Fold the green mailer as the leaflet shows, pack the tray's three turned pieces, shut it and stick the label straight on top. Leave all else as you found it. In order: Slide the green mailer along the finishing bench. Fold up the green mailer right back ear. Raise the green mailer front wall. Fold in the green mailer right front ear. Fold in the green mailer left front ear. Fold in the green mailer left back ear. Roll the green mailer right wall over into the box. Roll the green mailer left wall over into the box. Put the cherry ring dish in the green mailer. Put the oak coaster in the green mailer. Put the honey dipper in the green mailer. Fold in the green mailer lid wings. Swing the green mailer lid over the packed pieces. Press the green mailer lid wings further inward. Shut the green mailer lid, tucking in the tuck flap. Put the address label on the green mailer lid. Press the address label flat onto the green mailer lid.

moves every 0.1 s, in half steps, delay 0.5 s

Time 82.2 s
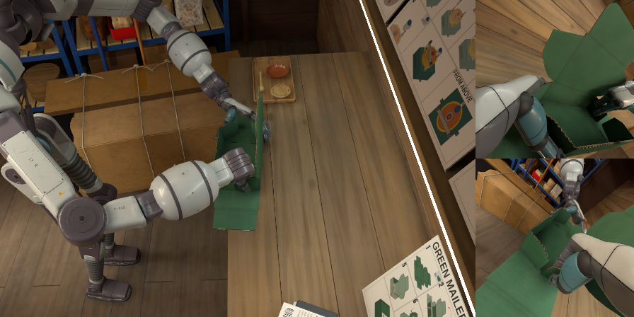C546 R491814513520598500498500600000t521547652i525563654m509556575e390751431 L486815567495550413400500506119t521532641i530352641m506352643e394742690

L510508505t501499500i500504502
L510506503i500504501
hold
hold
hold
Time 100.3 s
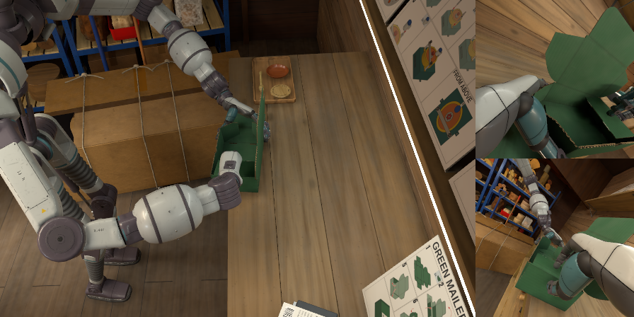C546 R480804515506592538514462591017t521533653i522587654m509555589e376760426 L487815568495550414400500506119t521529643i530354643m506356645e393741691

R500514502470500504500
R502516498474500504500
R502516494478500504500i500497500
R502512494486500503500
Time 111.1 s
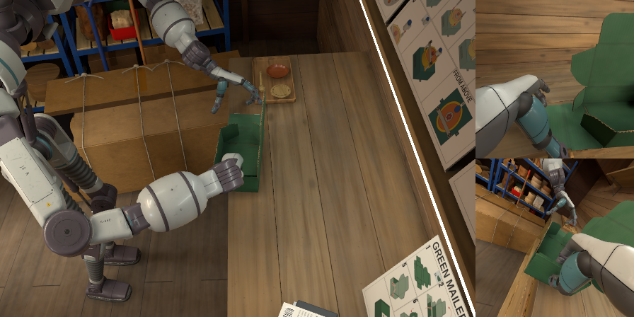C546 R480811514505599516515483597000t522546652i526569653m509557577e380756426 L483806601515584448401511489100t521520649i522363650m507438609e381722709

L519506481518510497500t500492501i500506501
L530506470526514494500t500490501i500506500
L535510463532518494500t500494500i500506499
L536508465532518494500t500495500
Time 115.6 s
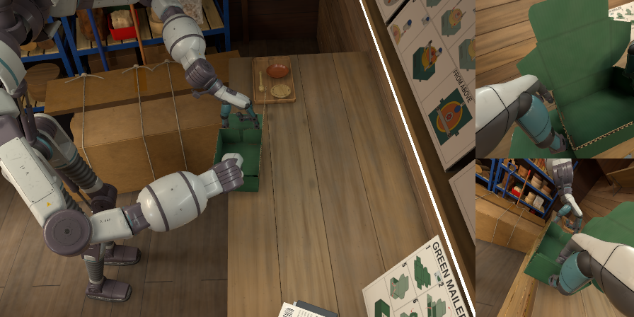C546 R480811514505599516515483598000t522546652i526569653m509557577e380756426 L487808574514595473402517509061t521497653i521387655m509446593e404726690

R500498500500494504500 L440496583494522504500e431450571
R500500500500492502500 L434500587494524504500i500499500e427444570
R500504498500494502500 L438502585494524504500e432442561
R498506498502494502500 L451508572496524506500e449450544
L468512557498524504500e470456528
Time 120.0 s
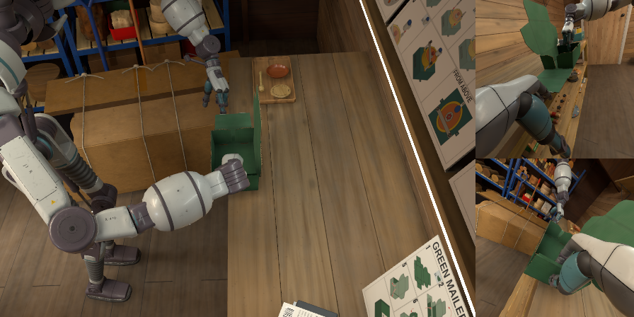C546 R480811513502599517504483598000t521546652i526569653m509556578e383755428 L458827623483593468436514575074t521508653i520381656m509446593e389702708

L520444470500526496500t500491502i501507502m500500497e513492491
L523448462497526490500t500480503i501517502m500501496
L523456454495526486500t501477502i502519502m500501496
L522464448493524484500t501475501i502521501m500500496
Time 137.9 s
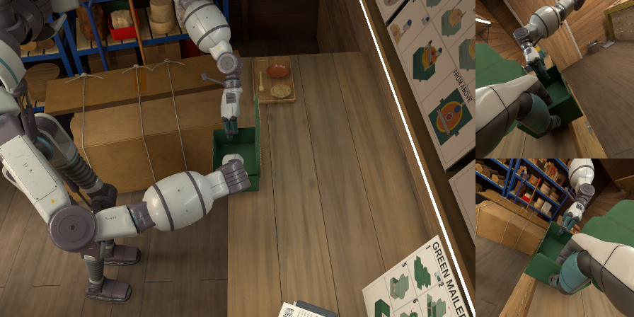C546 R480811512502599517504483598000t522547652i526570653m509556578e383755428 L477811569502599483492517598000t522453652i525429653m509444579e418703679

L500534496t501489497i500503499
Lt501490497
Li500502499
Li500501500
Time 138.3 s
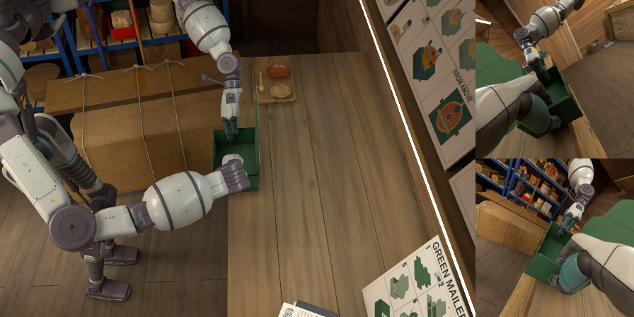C546 R480811512502599517504483598000t522547652i526570653m509556578e383755428 L477811569503599483492517598000t522454653i525429653m509443578e418703679

hold
L504500502500500502500t500495499m500500501
L500494504t500499500i500500499
L500492502498500502500t500501500i500500499
Lt500501500
L500494502t500502500i500499500
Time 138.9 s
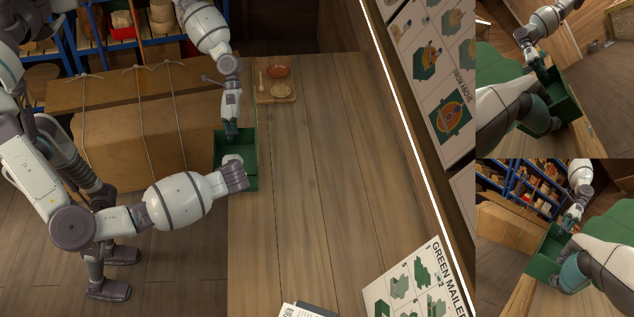C546 R479811512502599517504483598000t522547652i526570653m509556578e383755428 L477812569503598483492517598000t522455653i525429653m509443577e418704679

Li500499500
Lt500506500i499495501m500501501
L500504500t501508500i499491501m500502505
L500492500i499492502m500502509
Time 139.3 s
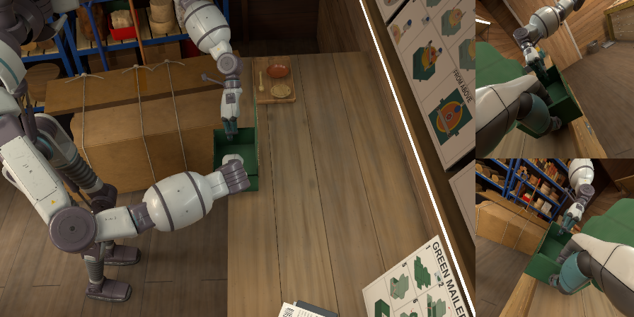C546 R480811512502599517504483598000t522547652i526570653m509556578e382755428 L477810569502598483492517598001t521456653i524427653m509443578e418703680

L500466500t500504500i499495501m500501510
L500444502m500502506
L498436502i500501500m500501504
L489440515500498502500t500504500i500497500m500500503
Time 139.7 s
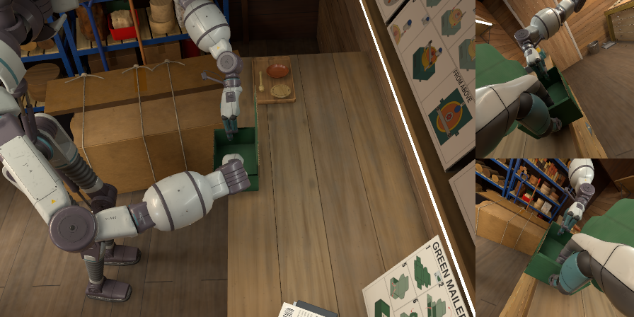C546 R480811513502599517504483598000t522547652i526570653m509556578e383755428 L477810569502598483492517598010t522463653i523420654m509445581e418703680

L479448538500496502500t500507500i499494500
L469458563500494502500t500510500i499491500m499499502
Rt505529487i504474487 L459464575500494502500t500511500i499490500
L456468582500494504500t500511500i499489500
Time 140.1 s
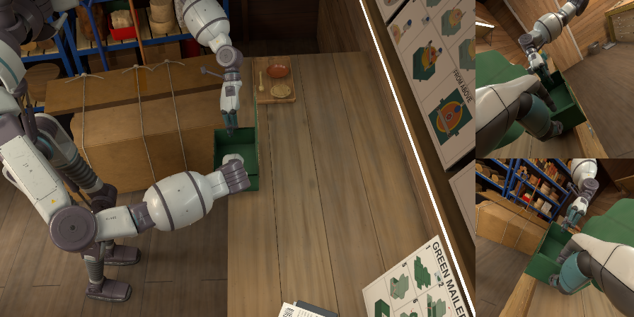C546 R480811513502599517504483598000t522547652i526570653m509556578e383755428 L477800570502598483492518598013t521465653i523417654m509447589e417696682

L456470582500494504500t500511500i499489500m500500501
L459472575500494504500t500511500i499489500
L466476561500494502500t500512500i500489500
L477486542500496502500t500512500i500489500
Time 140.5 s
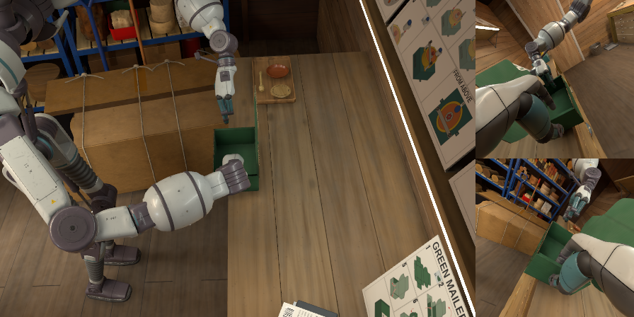C546 R480811513502598517504483598000t522547652i526570653m509556578e383755428 L471790580503598483488517598028t521475653i522408655m508446592e408688693

Lt500511500i500489500
L498500504t500511500i500490500
Lt500511500i500490500
Lt500510499i500490499
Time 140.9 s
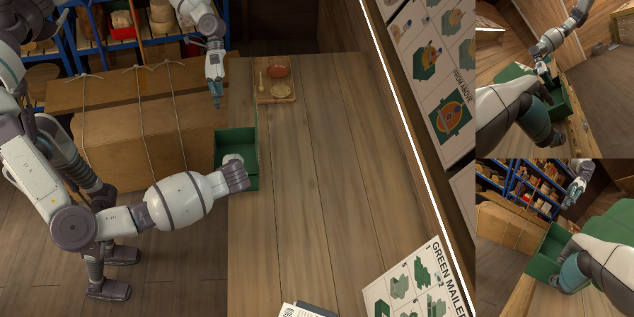C546 R480811513502599517504483598000t522547652i525570653m509556578e383755428 L462784596503598483483518597053t521492653i521392655m508446593e394684705

L502502500t501509498i501492498
hold
Lt500504499
hold
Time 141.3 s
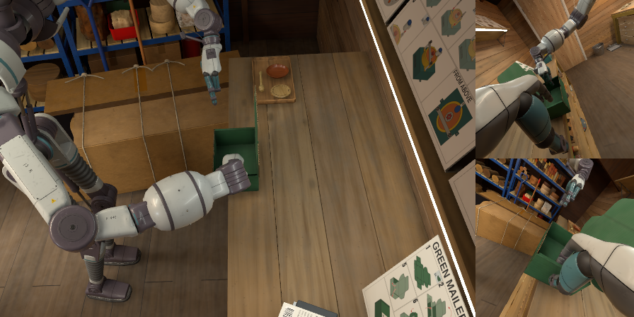C546 R480811513502599517504483598000t522547652i525570653m509556578e383755428 L461783597502598483483517597072t521505653i521379655m508446593e391684707

hold
hold
L502500498498498500500
L504498494496498500500
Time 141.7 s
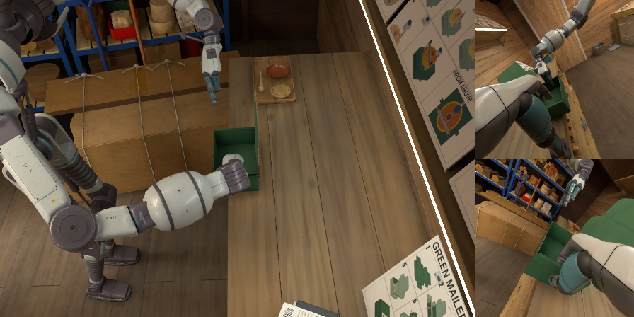C546 R480811513502599517504483598000t522547652i525570653m509556578e383755428 L461783597502598483483517597084t521514652i522375654m508446593e391684707

L505496490492496499500
Rt504529488 L507494487490494499500
L509492487488492497500
L513488485488492497500
L515488485486490497500
L521484482484488495500
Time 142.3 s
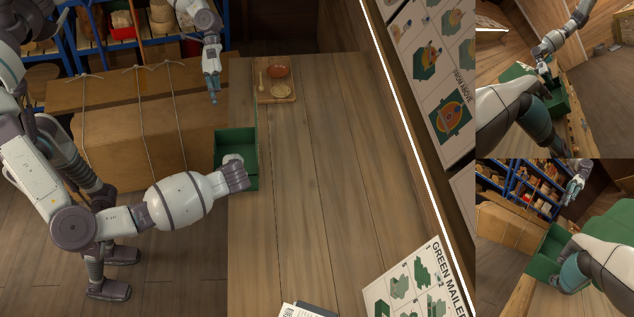C546 R480811513502599517504483598000t522547652i525570653m509556578e383755428 L462783596502598481482519596084t521514652i522375654m508446593e391685707

L521486486482484495500
L525482490480482496500
L528480496479480494500
L532480500479478494500e475530514
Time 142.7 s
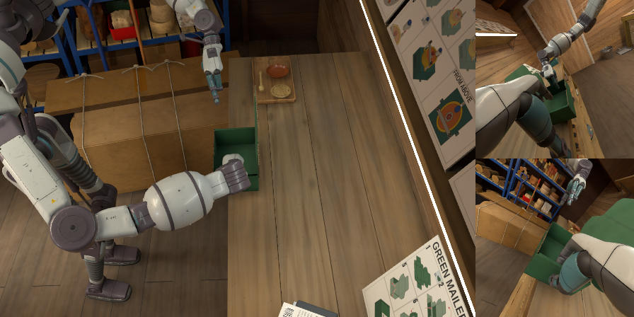C546 R480811513502599517504483598000t522547652i525570653m509556578e383755428 L464781593505596473477527594084t521514652i522375654m508446593e390688708

L535480507481476493500
L537480515482474495500
L538482523484470495500
L539484533484468495500
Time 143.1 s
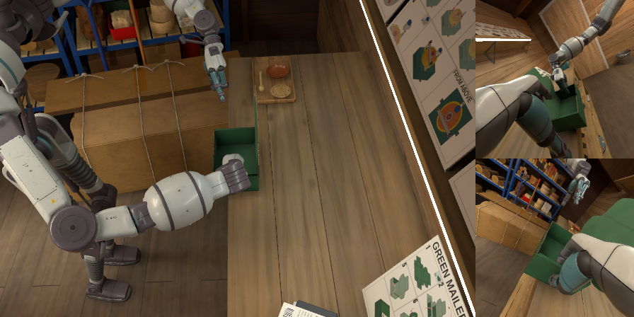C546 R480811513502599517504483598000t522547652i525570653m509556578e383755428 L469777590511592463468539586084t521514652i522375654m508446593e386694710

L539486543486466497500
L540492553488466499500
L539492561492464499500
L535498568494464500500
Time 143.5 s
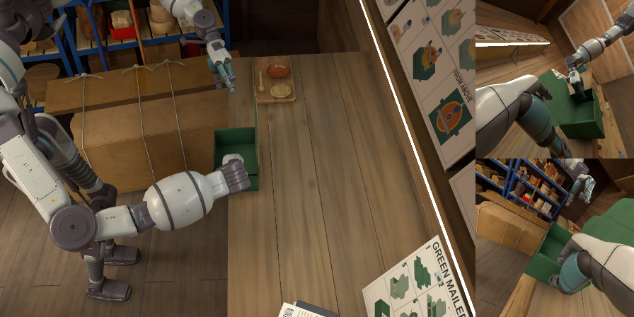C546 R480811513502599517504483598000t522547652i525570653m509556578e383755428 L476773592521586454456550574084t521514652i522375654m508446593e381700713

L530500576496464502500e457516517
L526506582498464506500e455518517
L521512589501464508500
L515514589503464510500e457510515
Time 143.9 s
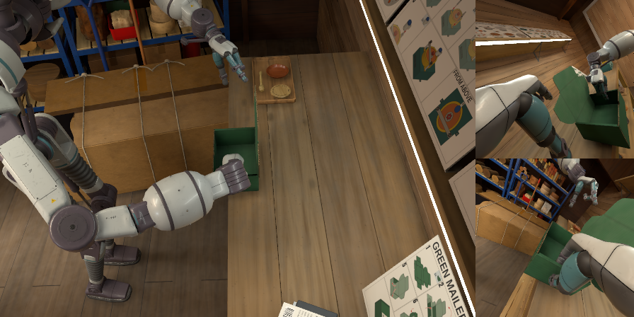C546 R480811513502599517504483598000t522547652i525570653m509556578e383755428 L486770603535582454439557556084t521514652i522375654m508446593e373705716

L507516592505466510500e455506515
L501520590507468514500e461502513
L495522591509470515500e461498513
L488522587509474517500e463496513
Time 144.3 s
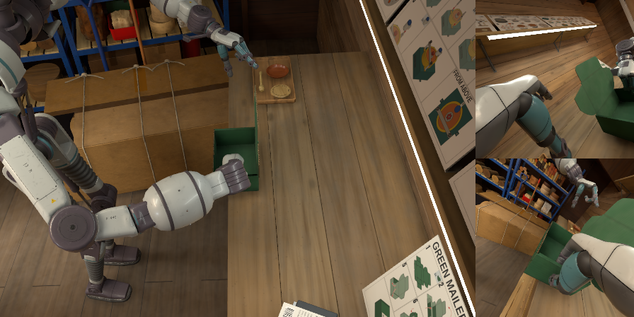C546 R480811513502599517504483598000t522547652i525570653m509556578e383755428 L491771620542583462426555538084t521514652i522375654m508446593e365707719

L480520584509476517500e461492513
L476522578509478519500e469488510
L473516572509480519500e469486510
L471518566509482519500e473486508
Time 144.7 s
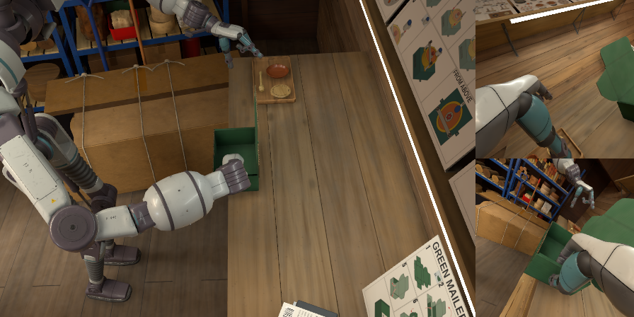C546 R480811513502599517504483598000t522547652i525570653m509556578e383755428 L491774637542587473415548524084t521514652i522375654m508446593e357708722

L466518561509484519500e473486508
L468512557507486519500e478486506
L466516549508488521500
L467510543507490519500
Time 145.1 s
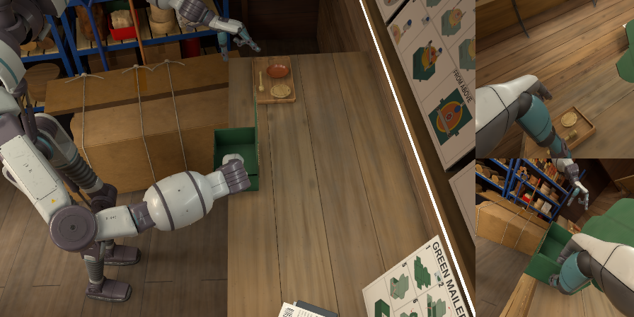C546 R480811513502599517504483598000t522547652i525570653m509556578e383755428 L487778654534593485407536512084t521514652i522375654m508446593e350706724

L469506536507492518500
L468506530505494518500
L472506526505496516500
L476504522503498514500e488494503
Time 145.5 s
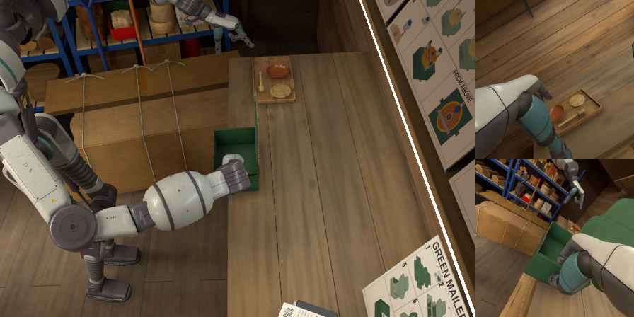C546 R480811513502599517504483598000t521547652i525570653m509556578e383755428 L478782667520598493402521502084t521514652i522375654m508446593e345703726

Rt503529487 L477504518503498512500
L479504516503498512500
L485498511503498510500
L490500507
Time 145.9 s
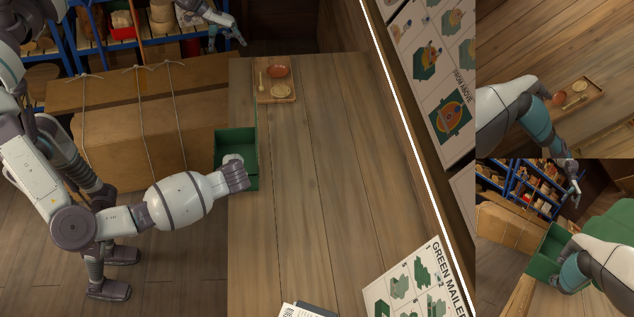C546 R480811513502599517504483598000t521547652i525570653m509556578e383755428 L472783673510599497401510498084t521514652i522375654m508446593e342698727

L494500504500500504500
hold
L500500500500500502500
hold
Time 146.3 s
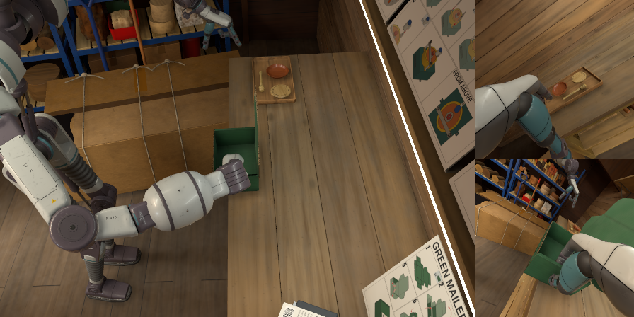C546 R480811513502599517504483598000t521547652i525570653m509556578e383755428 L467784677503600499400503497084t521514652i522375654m508446593e341697727

hold
hold
hold
hold
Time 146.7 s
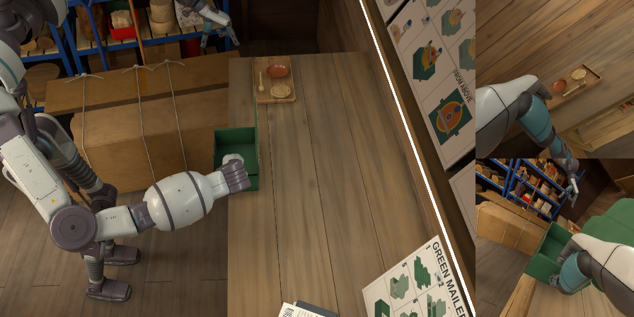C546 R480811513502599517504483598000t521547652i525570653m509556578e383755428 L466783678500600500400500497084t521514652i522375654m508446593e340696727

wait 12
B502500500
B511500500
B527500500
B543500501
B554500501
B557500501
B553500500
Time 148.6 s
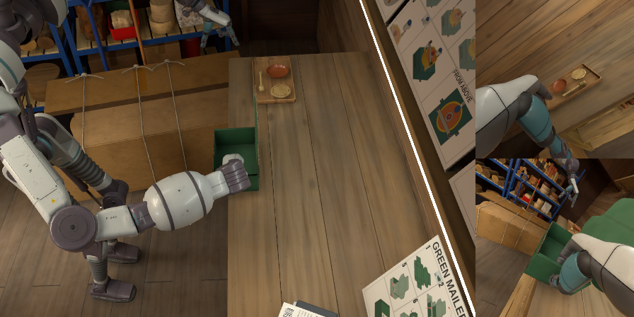C546 R480811513502599517504483598000t521547652i525570653m509556578e384755428 L466783678500600500400500497084t521514652i522375654m508446593e342697727

B542500500
B526500500
hold
hold
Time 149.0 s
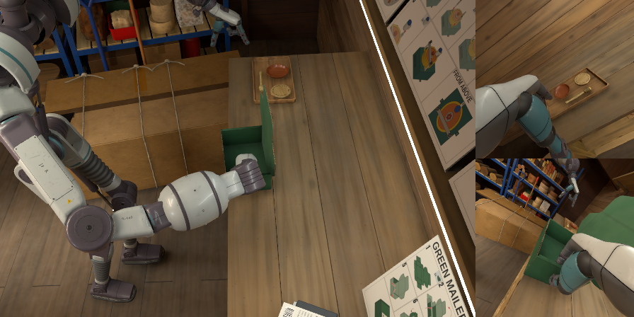C546 R501811512502598517503483598000t520547652i525570653m509556578e403755427 L486784677500600500400500497084t521514652i522375654m508446593e361696726

hold
hold
hold
hold
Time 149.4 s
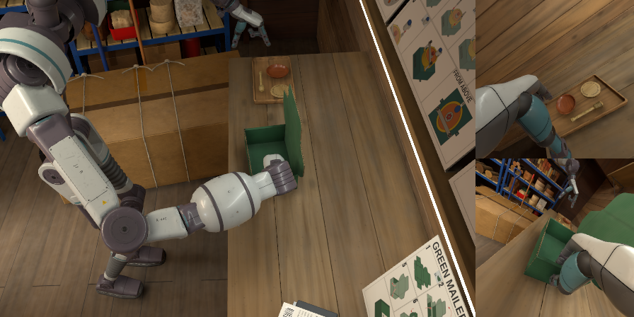C546 R514811511502598517503482598000t520547652i525570653m509556578e416755426 L499784676499600500400499497084t521514652i522375654m508446593e373697725

hold
R500506500
hold
hold
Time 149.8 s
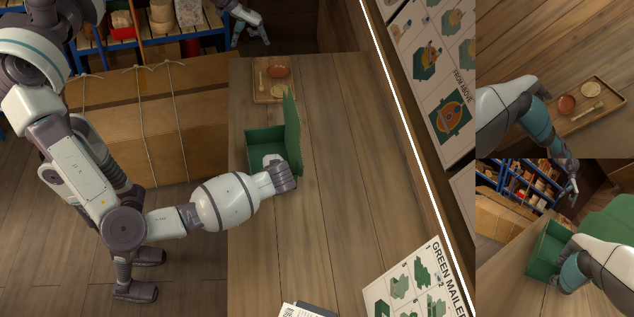C546 R512811511502598517503483598000t520547652i525570653m509556578e415755426 L497783676500600500400500497084t521514652i522375654m508446593e372696725

R502502500500500500500
hold
hold
hold
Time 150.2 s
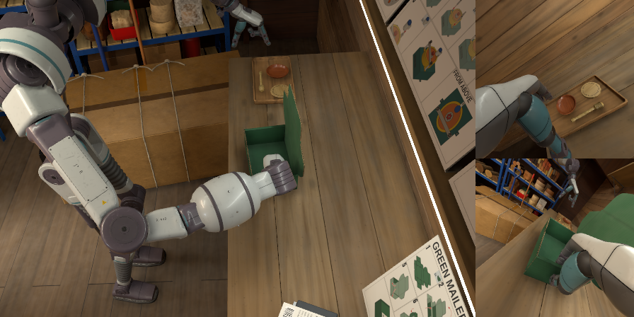C546 R512811511502598517503483598000t520547652i525570653m509556578e415755426 L498783676500600500400500497084t521514652i522375654m508446593e373697725

hold
hold
hold
hold
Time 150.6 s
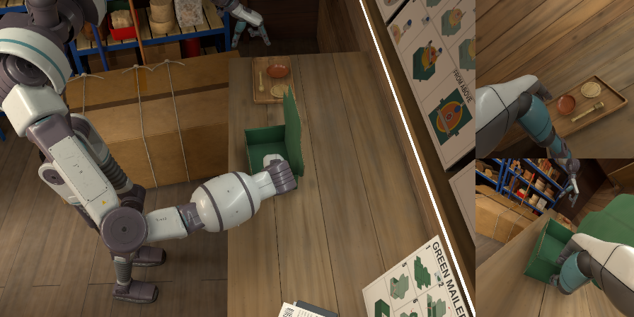C546 R512811511503599517503483598000t520547652i525570653m509556578e415755426 L498784676500600500400500497084t521514652i522375654m508446593e373696725

hold
hold
hold
hold
hold
hold
hold
hold
hold
hold
hold
hold
Rt506529488i505474488
hold
hold
R500502500
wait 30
Rt507529487
hold
hold
hold
hold
R500498500t505522491i504480491 L516514499500516500500t500493502i499502501
R500494500t502508498i501493498 L534528498500532500500t500489502i499505501
Rt500499500i499500500 L550542496500546500500i500505500
Ri499501500 L556544496500552498500i500504500
Rm500500499 L558548494500554498500t499500500i500499500
Rt500500499i500500499 L556548496502554498500t500496501i500504501m500500498
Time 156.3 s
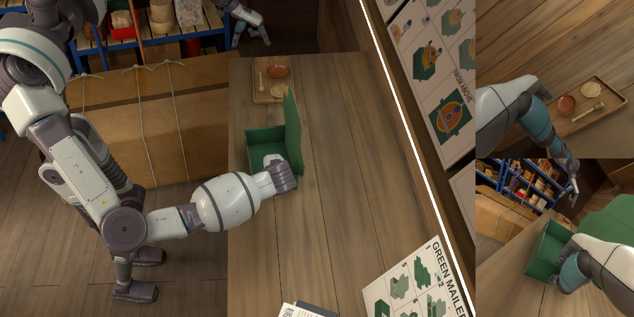C546 R512810511503599517503483598000t521547652i526570653m509556579e415755426 L499785676500600500400500504080t521511653i521376654m508446593e373697725

Rt501498500i500502500 L558548496502556500500t500498500i500502500m501500500
Rt501491500i499509500m500500502 L560550496502558500500i500502500m500500499
R500484500t501489501i498512501m500499505 L556548494500554500500t500496500i500504500m500500497
R500456500t501492501i499508501m499498509 L546540495500544498500t500492501i500508501m500501496
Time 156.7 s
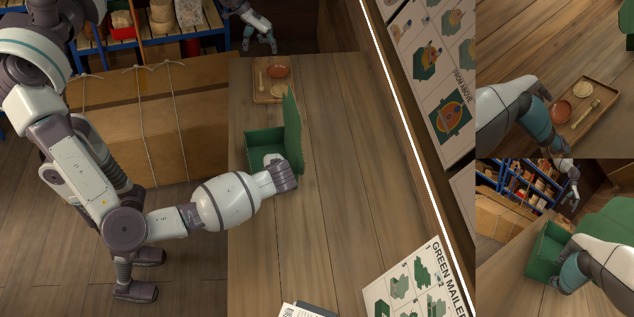C546 R513810511502599517503483598000t520544652i524572654m509556579e415755426 L509793675500600500406500534070t521504654i521380655m508446593e381711722

R500432496t500497501i499502501m499498509 L528522496502528498500t500501500i500498500m500500502
R497424492t501501501i500502501m499500509 L510508499t500504499i500495499
R493436484500512504500t500502500i500499500m500501506
R494452474501532508500t500504500i500498500m500501503
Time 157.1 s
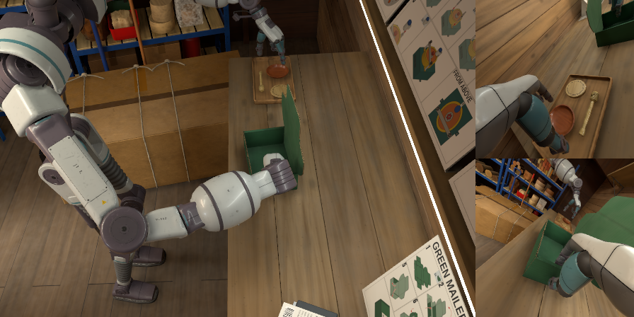C546 R512808511502599517503483598013t521535653i523582654m509555582e415754426 L522804674499600499429500570063t521499654i521385655m509446590e395729713

R491470465501546510500t501507499i501493499m500500499e456476449 L498502500500500500500
R491474455501552512500t500500499i499500500m500500501 L500502498
R490470451501556512500t500498500i500499500m500500501
R488472451501556512500i500501500 L500500500
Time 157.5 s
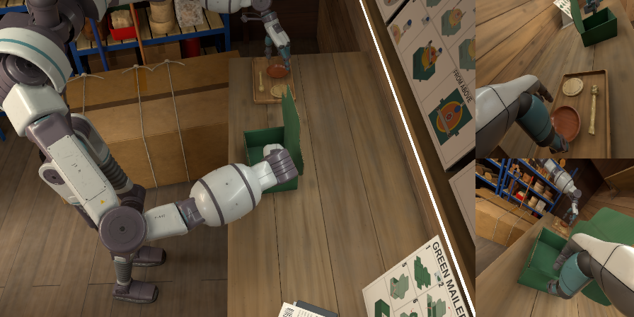C546 R512795510502599517506483598014t521535654i523584655m508554592e415750422 L524806674500600500435500576066t521501653i521383655m509446593e400733709

R488472451499556512500
R488472451499556512500t500499500
R490470451499556510500
R488472451499556510500
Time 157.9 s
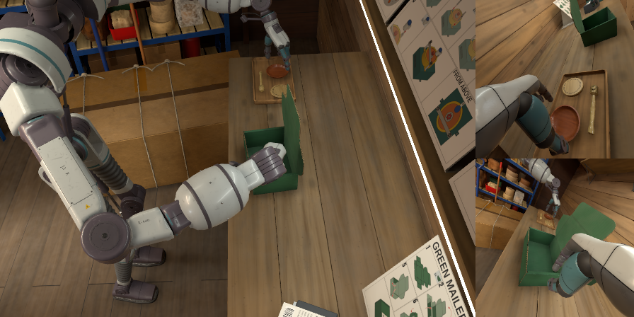C546 R511789501500599516541485590010t521537653i523581655m509554593e406744412 L524806673500600500435500576067t521502653i521382655m509446593e400733709

R490472451499556512500
R491472453501554512500
R491476459501548510500
R492482467499538508500
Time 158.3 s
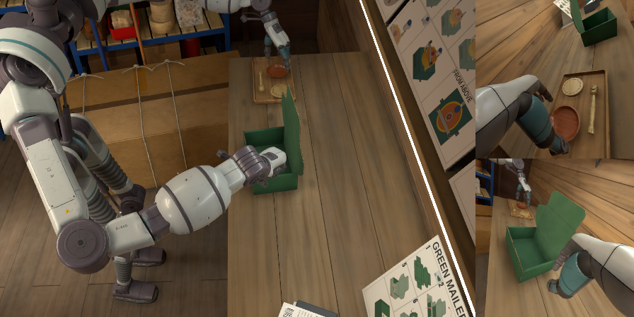C546 R508784491498599516573491568011t521536653i523581654m508554593e397738403 L524806673500600500435500576067t521502653i521382655m509446593e400733709

R495490480498522506500
R499494492498510502500
hold
hold
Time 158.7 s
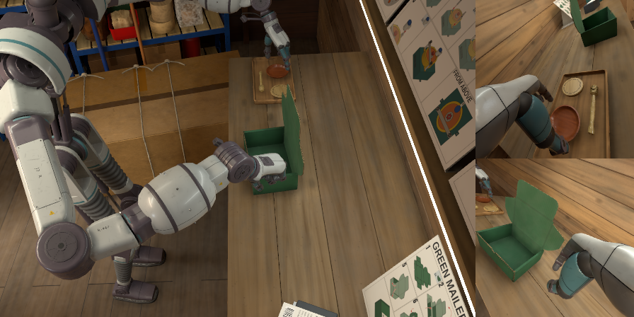C546 R506778482496598517593497537012t521535653i523581654m508554593e390733398 L524806673500600500435500576067t521502653i521382655m509446593e400733709

hold
hold
hold
hold
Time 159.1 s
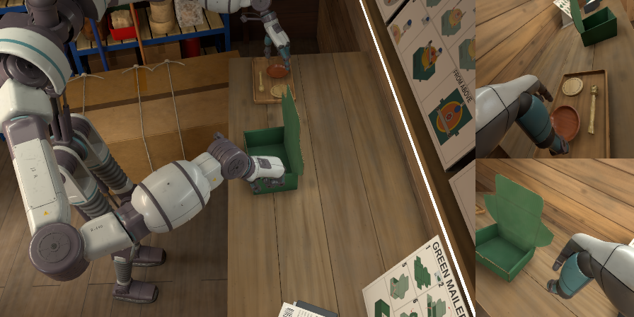C546 R506776479495598517596500526012t521535653i523581654m508554593e389732397 L524806673500600500435500576067t521502653i521382655m509446593e400733709

L498498500
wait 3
L500522498t500501500i500499500
L500540496
L498548496
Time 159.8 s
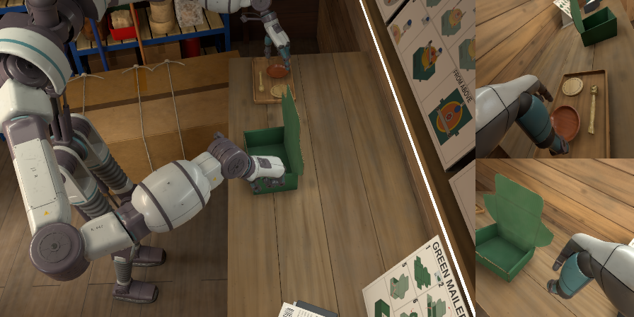C546 R506776479495599517596500527012t521535653i523581654m508554593e389732397 L524805673500600500435500576067t521502653i521382655m509446593e400733709

L500538498
L500532500
L500532500
L500520500
